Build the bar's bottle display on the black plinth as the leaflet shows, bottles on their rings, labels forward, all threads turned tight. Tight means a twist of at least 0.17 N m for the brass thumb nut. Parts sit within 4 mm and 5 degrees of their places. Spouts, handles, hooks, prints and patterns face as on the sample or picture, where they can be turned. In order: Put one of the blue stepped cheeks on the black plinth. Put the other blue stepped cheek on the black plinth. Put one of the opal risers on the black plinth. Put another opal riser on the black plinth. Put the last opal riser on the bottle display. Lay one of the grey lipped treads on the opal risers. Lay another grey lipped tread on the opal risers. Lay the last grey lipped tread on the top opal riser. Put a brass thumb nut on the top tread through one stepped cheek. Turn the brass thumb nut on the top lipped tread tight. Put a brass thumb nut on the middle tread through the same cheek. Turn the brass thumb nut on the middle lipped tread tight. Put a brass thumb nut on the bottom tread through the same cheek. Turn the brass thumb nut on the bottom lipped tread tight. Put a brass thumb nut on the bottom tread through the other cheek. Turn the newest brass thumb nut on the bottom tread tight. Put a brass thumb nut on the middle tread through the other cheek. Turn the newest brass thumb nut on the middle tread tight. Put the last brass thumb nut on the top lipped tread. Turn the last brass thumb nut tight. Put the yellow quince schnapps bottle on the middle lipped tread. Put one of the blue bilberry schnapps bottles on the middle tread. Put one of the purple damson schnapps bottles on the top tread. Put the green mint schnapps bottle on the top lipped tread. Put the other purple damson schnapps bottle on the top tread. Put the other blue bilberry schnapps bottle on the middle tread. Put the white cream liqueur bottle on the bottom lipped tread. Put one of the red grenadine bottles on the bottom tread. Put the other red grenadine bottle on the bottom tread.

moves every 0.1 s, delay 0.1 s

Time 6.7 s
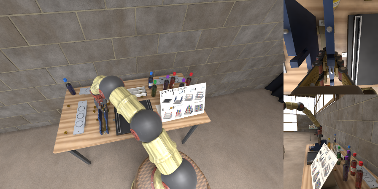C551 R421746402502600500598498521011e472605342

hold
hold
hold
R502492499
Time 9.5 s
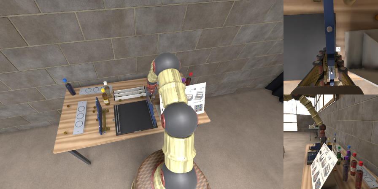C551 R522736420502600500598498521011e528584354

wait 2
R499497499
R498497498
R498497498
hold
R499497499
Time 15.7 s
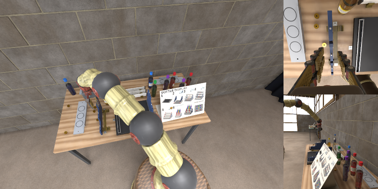C551 R408720399502600500598498521036e470594335

hold
hold
R501503499
R501510499
R502523499
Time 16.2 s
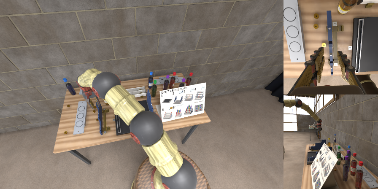C551 R408721400501600500598499521036e470594336

R501532500
R502537500
R501534500
R502527499
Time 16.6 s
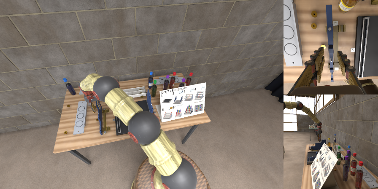C551 R408734400502600500598498521036e468603338

R502520499
R502512499
R502508499
R501503499
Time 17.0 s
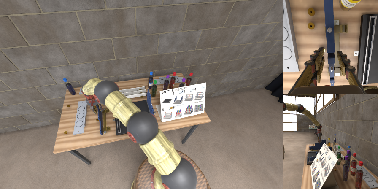C551 R408744399502600500598498521036e466609339

R502501499
hold
R502498499500500500464
hold
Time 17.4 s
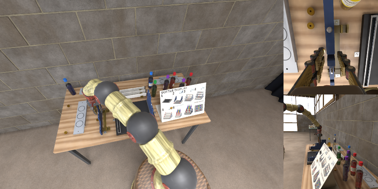C551 R408745399502600500598498521036e466610340

hold
R501498500
hold
hold
hold
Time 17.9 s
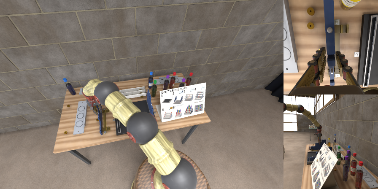C551 R408746399502600500598498521023e466611340

hold
hold
hold
hold
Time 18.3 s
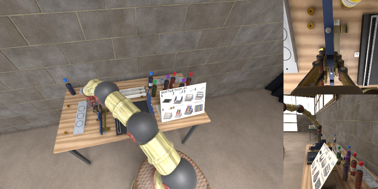C551 R408746399502600500598498521011e466611340

hold
hold
hold
R502492499
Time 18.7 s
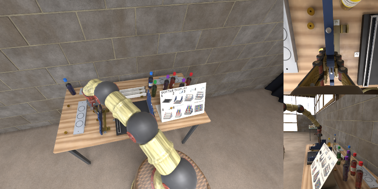C551 R408746399502600500598498521011e466611340

R502485499
R504475500
R509468500
R518471502
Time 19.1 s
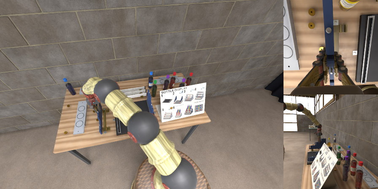C551 R409739399501600500598499521011e468606339

R528480503
R540492504
R549499505
R553503505
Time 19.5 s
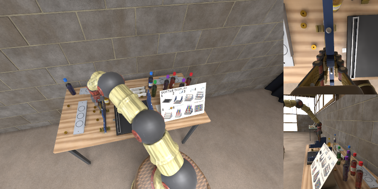C551 R422733401501600500598499521011e474596339

R551503505
R542501504
R533501502
R522500502
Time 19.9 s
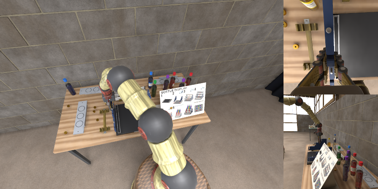C551 R440735403501600500598499521011e483591342

R514499501
R507498501
hold
hold
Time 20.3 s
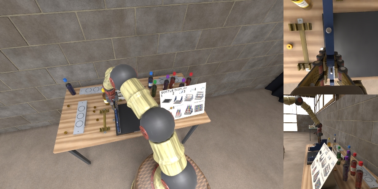C551 R446736404502600500598498521011e486590343

R501497499
hold
R502502500500501500500
R502506500
R502508500
R501506500
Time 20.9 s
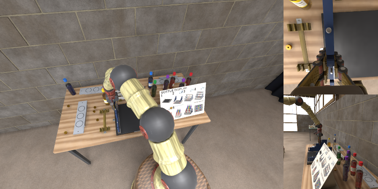C551 R446738404502600500598498520011e486592343

R501506499
R502508498
R502507499
R502505500
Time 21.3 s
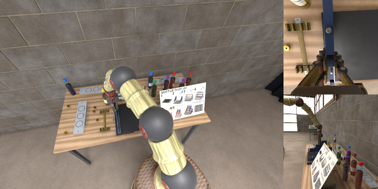C551 R446742404501600500598499521011e485594344

hold
hold
R502501500500501500519
hold
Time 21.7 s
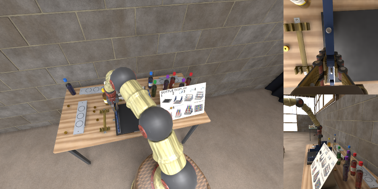C551 R446743404501600500598499521011e485595345

hold
R501501499
hold
R501498499
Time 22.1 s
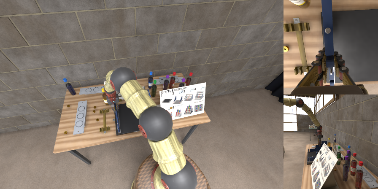C551 R446744404501600500598499520018e485596345

hold
hold
R501497499
R501492500
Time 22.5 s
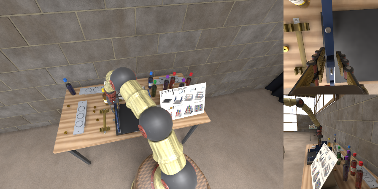C551 R446744404501600500598499520030e485596345

R501485500
R501471500
R502459499
R502449499
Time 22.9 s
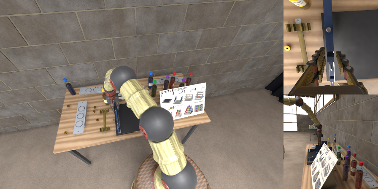C551 R446738404501600500598499520030e486591343

R502447499
R501453500
R501463500499500499500
R501475500
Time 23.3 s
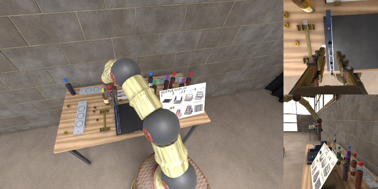C551 R445717404501600501598499520030e490578338

R501484500
R502492499
hold
hold
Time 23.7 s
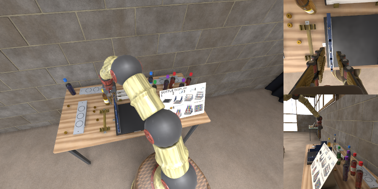C551 R445710404502600500598498520030e491575335

hold
R501498499
hold
Re498505503
Re499507502
R502498500e500509501
Re500510500
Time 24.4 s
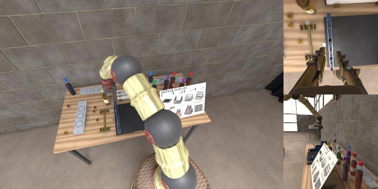C551 R445709404502600500598498520030e491574335

Re500509500
Re500509501
Re499509501
Re499509501
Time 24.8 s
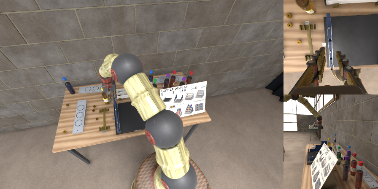C551 R446705404502600500598498520030e492572334

R501497499e499509501
Re500509501
Re500509501
Re499510502
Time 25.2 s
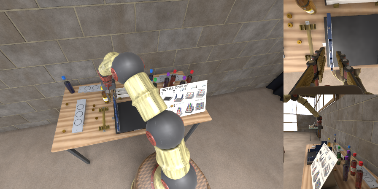C551 R445701404502600500598498520030e493570333

Re499510502
Re499509502
Re499508502
Re499508502
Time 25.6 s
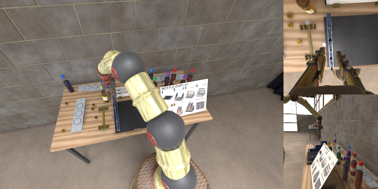C551 R445698404502600500598498520030e494569332

Re499509502
Re499509502
Re499509502
Re499509502
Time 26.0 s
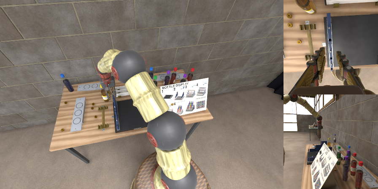C551 R445695404502600500598498520030e494567331

Re499509502
Re499509502
Re499509502
R502499500e499509502
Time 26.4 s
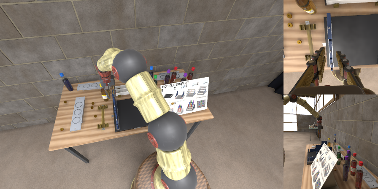C551 R445692404502600500598498520030e495566330

Re499509502
Re499509502
Re499509502
Re499509502
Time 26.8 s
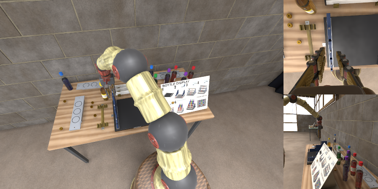C551 R445689404502600500598498520030e495565329

Re499509502
R501499499e499509502
Re499509502
Re499509502
